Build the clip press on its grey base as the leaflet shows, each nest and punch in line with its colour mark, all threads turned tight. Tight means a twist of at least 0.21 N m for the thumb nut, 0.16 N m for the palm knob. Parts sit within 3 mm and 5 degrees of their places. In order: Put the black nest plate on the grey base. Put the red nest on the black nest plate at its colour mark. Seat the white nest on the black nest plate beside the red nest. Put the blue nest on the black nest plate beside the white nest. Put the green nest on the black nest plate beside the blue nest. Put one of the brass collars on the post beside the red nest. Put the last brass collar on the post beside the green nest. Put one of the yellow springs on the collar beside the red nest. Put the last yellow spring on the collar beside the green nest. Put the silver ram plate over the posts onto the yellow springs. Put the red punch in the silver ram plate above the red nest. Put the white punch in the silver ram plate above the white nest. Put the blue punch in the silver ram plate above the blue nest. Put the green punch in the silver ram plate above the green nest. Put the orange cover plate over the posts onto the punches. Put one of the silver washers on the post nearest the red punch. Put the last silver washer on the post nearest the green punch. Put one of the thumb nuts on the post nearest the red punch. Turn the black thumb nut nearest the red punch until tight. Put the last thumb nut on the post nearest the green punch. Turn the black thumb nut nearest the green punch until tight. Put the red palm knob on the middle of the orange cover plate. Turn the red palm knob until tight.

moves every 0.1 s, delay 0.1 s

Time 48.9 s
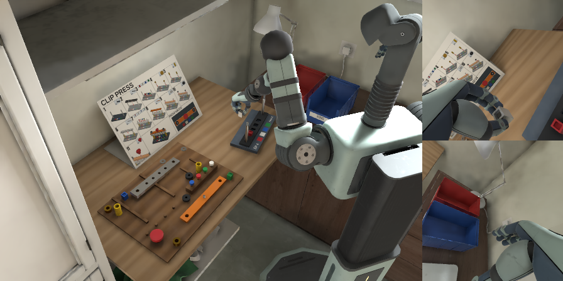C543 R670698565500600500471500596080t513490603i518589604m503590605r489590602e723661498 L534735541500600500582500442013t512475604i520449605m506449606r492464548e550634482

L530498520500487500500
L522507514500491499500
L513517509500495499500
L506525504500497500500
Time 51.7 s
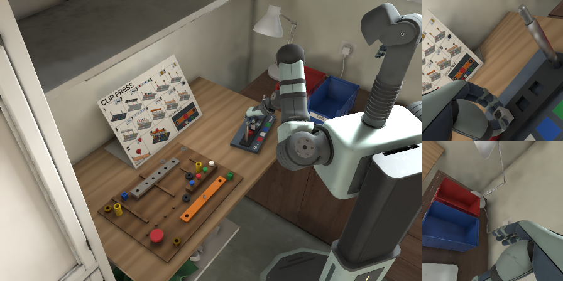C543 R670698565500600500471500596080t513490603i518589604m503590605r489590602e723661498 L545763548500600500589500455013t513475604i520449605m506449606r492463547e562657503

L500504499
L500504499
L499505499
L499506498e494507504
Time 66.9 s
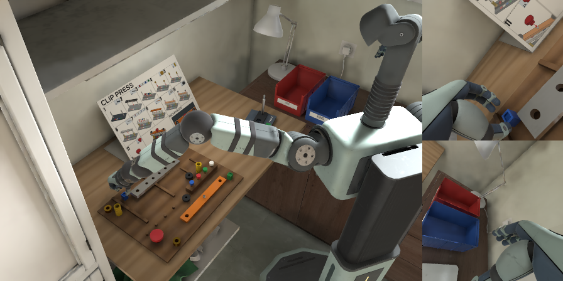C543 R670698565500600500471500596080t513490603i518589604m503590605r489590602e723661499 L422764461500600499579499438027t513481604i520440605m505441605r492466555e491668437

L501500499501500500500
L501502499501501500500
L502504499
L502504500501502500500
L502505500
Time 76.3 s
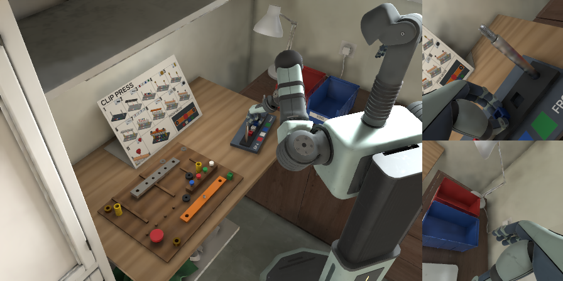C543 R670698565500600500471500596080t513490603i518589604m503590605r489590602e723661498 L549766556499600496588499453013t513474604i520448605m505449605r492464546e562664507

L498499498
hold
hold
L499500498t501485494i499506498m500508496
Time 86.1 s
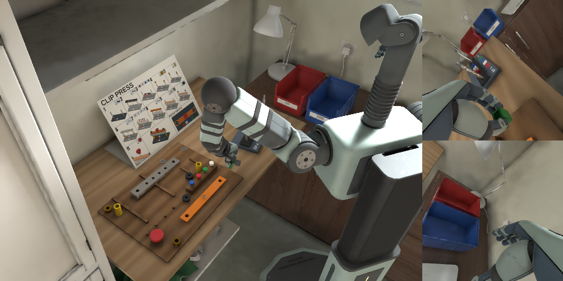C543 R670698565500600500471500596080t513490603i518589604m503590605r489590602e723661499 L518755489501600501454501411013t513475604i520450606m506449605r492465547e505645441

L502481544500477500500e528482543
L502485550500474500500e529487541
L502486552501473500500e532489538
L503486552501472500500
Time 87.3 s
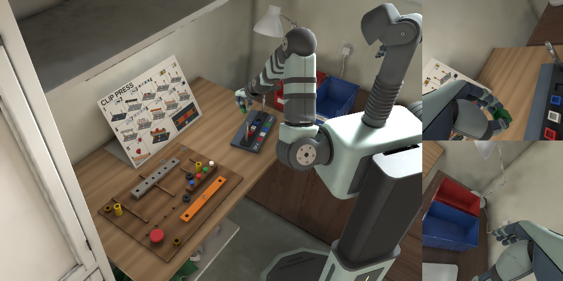C543 R670698565500600500471500596080t513490603i518589604m503590605r489590602e723661499 L538736549500600500566500425013t513475604i520450606m506449605r492465547e564634484

L534490534500474500500e510520523
L529497528500477500500e508525525
L523505521500482500500e509527525
L516514514501488500500e504527523
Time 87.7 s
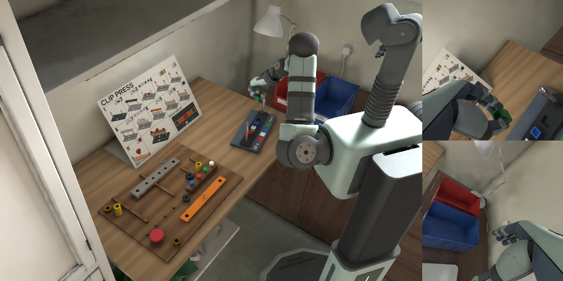C543 R670698565500600500471500596080t513490603i518589604m503590605r489590602e723661499 L550734560500600500585500448013t513475604i520450606m506449605r492465547e567641491

L508521507501494500500e496525521
L502529502500497500500e489527520
L499532499e491525517
L499533499e493525515
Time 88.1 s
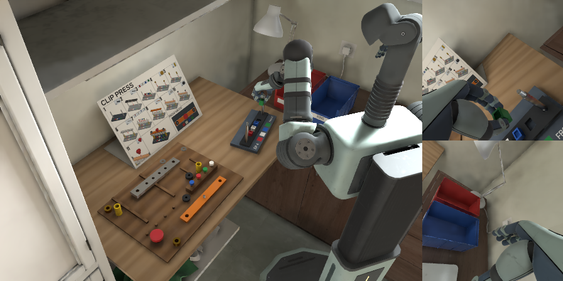C543 R670698565500600500471500596080t513490603i518589604m503590605r489590602e723661498 L553744563500600500590500456013t513475604i520450606m506449605r492465547e566651500

L500532499e493525514
L500530498e494524512
L499525498
L499518499
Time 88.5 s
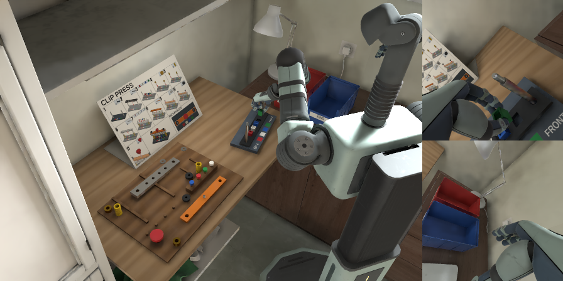C543 R670698565500600500471500596080t513490603i518589604m503590605r489590602e723661498 L553757563500600500590500456013t513475604i520450606m506449605r492465547e563661505

L500512499
L500507498
hold
hold
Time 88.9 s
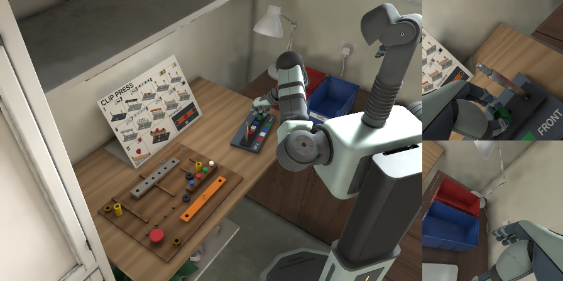C543 R670698565500600500471500596080t513490603i518589604m503590605r489590602e723661498 L553762563500600500590500456013t513475604i520450606m506449605r492465547e563666507

L499499499
hold
L498500499502499499500
L497502499504496499500i499511496m499507497r499499500
L496504499505493499500
L497504499504494500500
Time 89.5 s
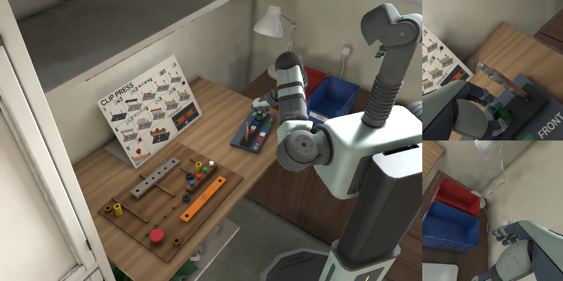C543 R670698565500600500471500596080t513490603i518589604m503590605r489590602e723661498 L552763564501600503591501459013t513475604i520450606m505449605r491464547e563666507

L498504499502497500500
L499504499
L500504499
L500504499
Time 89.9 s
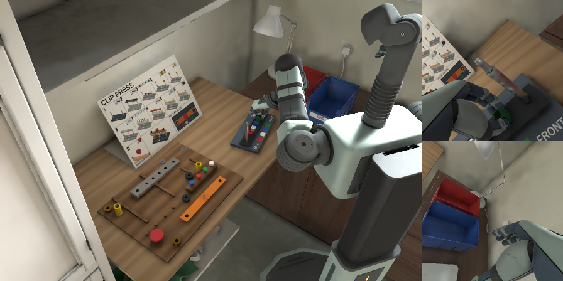C543 R670698565500600500471500596080t513490603i518589604m503590605r489590602e723661498 L552765564501600506593502463013t513475604i521450606m505448605r491464547e563668508

L500505498
L499498499
L499495499
hold
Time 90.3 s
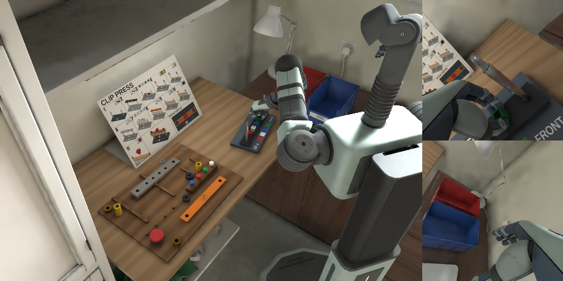C543 R670698565500600500471500596080t513490603i518589604m503590605r489590602e723661498 L552765564501600506593502463013t513475604i521450606m505448605r491464547e563669508

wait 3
L500499499
hold
L501498500
L500498500
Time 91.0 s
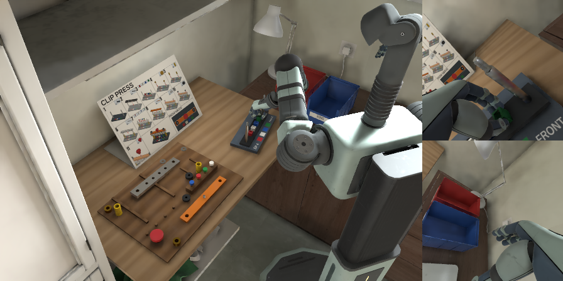C543 R670698565500600500471500596080t513490603i518589604m503590605r489590602e723661498 L552765564501600506593502463013t513475604i521450606m505448605r491464547e563668508

L499499499
hold
L498500498
hold
L499500497
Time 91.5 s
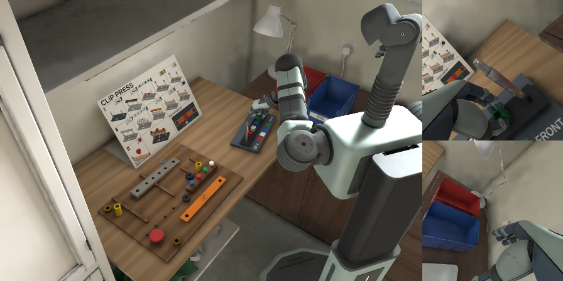C543 R670698565500600500471500596080t513490603i518589604m503590605r489590602e723661498 L552765564501600506593502463013t513475604i521450606m505448605r491464547e563668508

L500500497
L501499498
L501499499
L501500500
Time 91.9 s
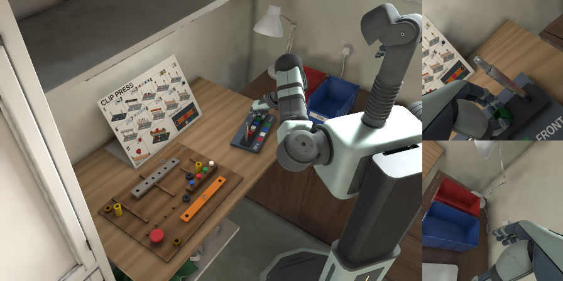C543 R670698565500600500471500596080t513490603i518589604m503590605r489590602e723661498 L552765564501600506593502463013t513475604i521450606m505448605r491464547e563668508

L499503499
L499504499
L499505499
L500503499
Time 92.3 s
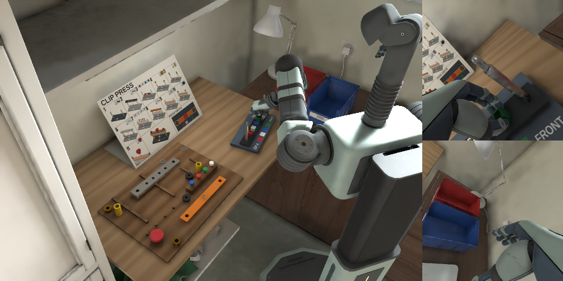C543 R670698565500600500471500596080t513490603i518589604m503590605r489590602e723661498 L552766564501600506593502463013t513475604i521450606m505448605r491464547e563669508

hold
hold
hold
hold
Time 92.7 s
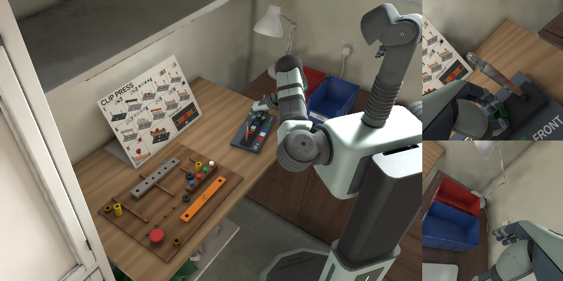C543 R670698565500600500471500596080t513490603i518589604m503590605r489590602e723661498 L552767564501600506593502463013t513475604i521450606m505448605r491464547e563670509

Lt504481493m499507498
L499499498
hold
hold
Lt502483495i497510497m500506498
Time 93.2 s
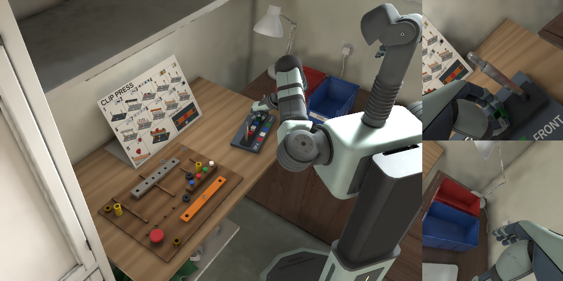C543 R670698565500600500471500596080t513490603i518589604m503590605r489590602e723661498 L552767564501600506593502463013t514475604i521450606m505448606r491464547e563670509

Lt501493498i499504499m500502499
Lt500501500i501500500m500500499
Li501500500m500499500
Lt500501500i500499500
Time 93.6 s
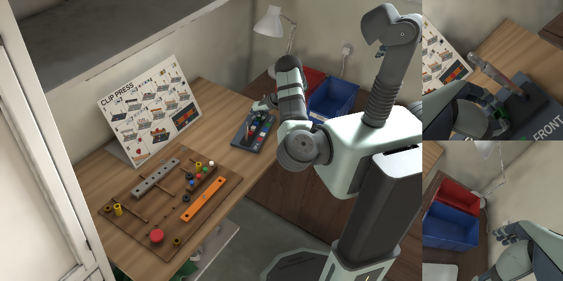C543 R670698565500600500471500596080t513490603i518589604m503590605r489590602e723661498 L552767564501600506593502463016t514477604i522449606m505447605r491464547e563670509

Lm500499500
Lt500502500i500498500m500498500
Lt500506500i500494499m500494500r500501502
Li499493499r500501504
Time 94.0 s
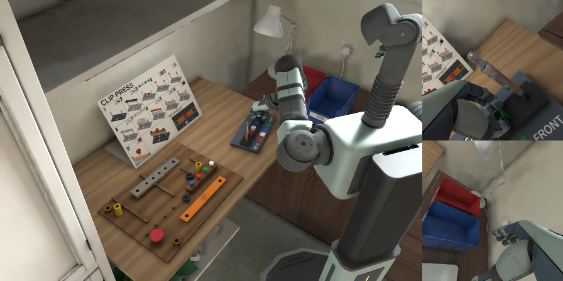C543 R670698565500600500471500596080t513490603i518589604m503590605r489590602e723661498 L552767564501600506593502463021t514479604i521446606m505445606r491464547e563670509

Lt499503500r500501504
Lt499499500r500501505
hold
Lr501501504
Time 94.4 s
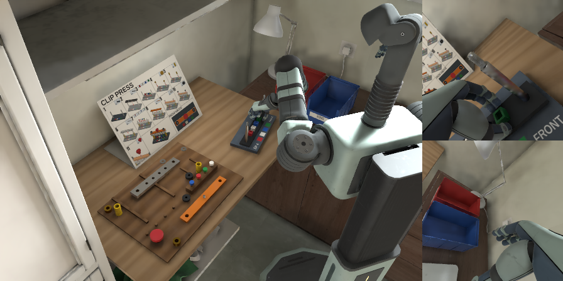C543 R670698565500600500471500596080t513490603i518589604m503590605r489590602e723661498 L552767564501600506593502463028t513481605i520441605m505441606r491465553e563670509

hold
hold
L500491499
L500481499
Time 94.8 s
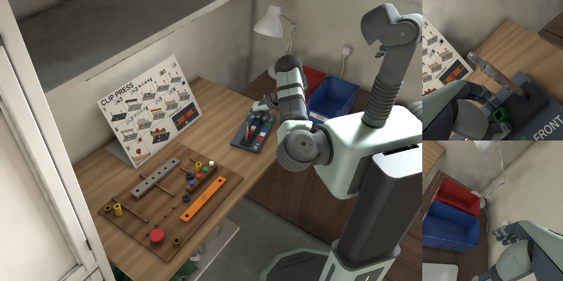C543 R670698565500600500471500596080t513490603i518589604m503590605r489590602e723661498 L552766564501600506593502463027t513480605i520441605m505441606r492466556e563670509

L499466498
L499453498
L499445498
L498445497500499500500
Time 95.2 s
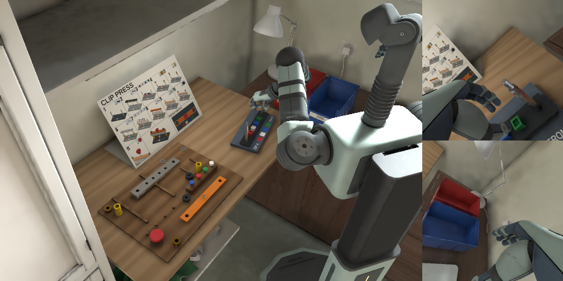C543 R670698565500600500471500596080t513490603i518589604m503590605r489590602e723661498 L552748564501600506593502463027t513480605i520441605m505441606r492466556e562656503

L493454490501495500500
L486465482502490500500t500501500
L477482470503484500500
L469495460505479500500t500502500i500499500m501499500
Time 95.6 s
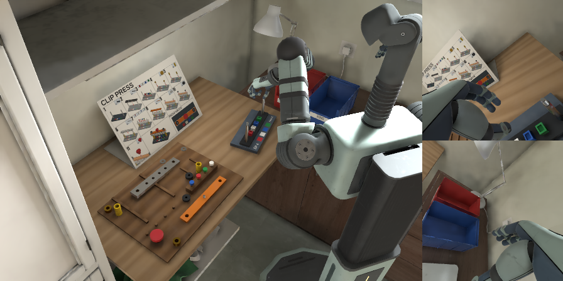C543 R670698565500600500471500596080t513490603i518589604m503590605r489590602e723661498 L549733559500600508596502472027t513481605i520441605m505441606r492466556e560648497

L465503454506477500500
L464506453506476499500
L465506453506475499500i500499500m500499500e478494490
L465506453506475500500t500501500e482493489
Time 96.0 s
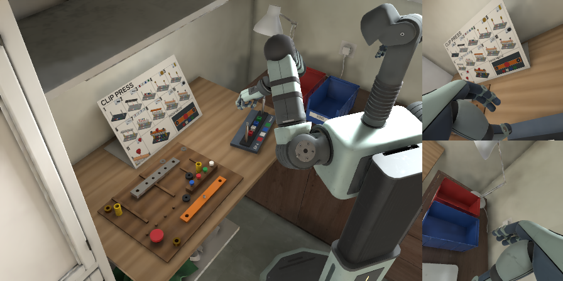C543 R670698565500600500471500596080t513490603i518589604m503590605r489590602e723661499 L534735541497599516600502506030t513482605i520440605m506440606r492466556e550643492

L465506453505475500500i500499500m500499499e481495489
L465507453505475501500e476499489
L465507452505475502500t500501500m500499500e476501490
L465507453505475503500t500501500i500499500m500499500e485498491
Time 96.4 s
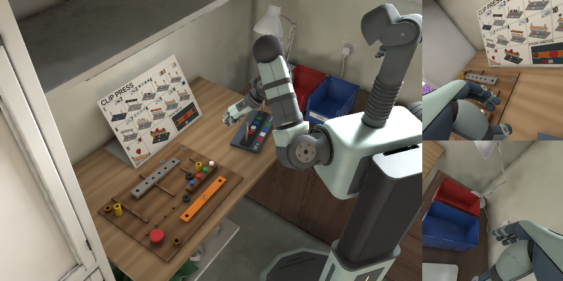C543 R670698565500600500471500596080t513490603i518589604m503590605r489590602e723661498 L518738519487597522589501545031t513483605i520439605m506439605r492466556e538641486

L464506453505475504500m500499500e486498491
L466506453504475504500t500501500m500499500
L466506453504475504500
L465507454504476504500t500501500i500499500m500499500
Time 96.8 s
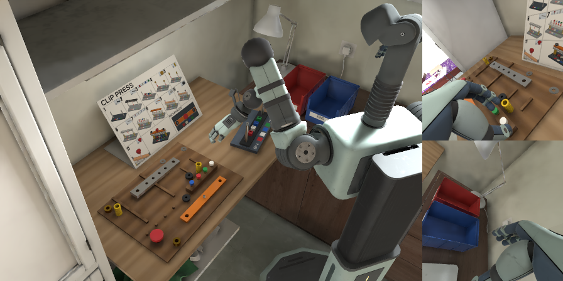C543 R670698565500600500471500596080t513490603i518589604m503590605r489590602e723661499 L503741500474594521567502575033t512484604i520438605m506438605r492466556e530641481

L467507453504478503500
L469507451504480503500
L475508449503486503500
L480508446501492502500
